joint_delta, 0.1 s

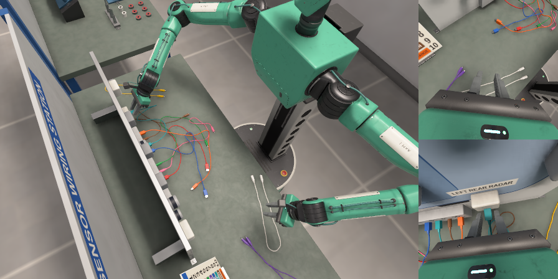R joints 59 55 -82 96 41 -51 56, 684 -336 120, 58 1 -81, 0 -100 -1, 28. L joints 91 102 -119 125 96 -37 -40, 396 416 184, 36 -45 -81, -78 -63 0, 28. Torso joints 714. Base. Camera 754 497 1216, -26 -40 -88, -87 49 3

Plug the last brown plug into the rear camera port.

R499527505549498481508500 B500500500
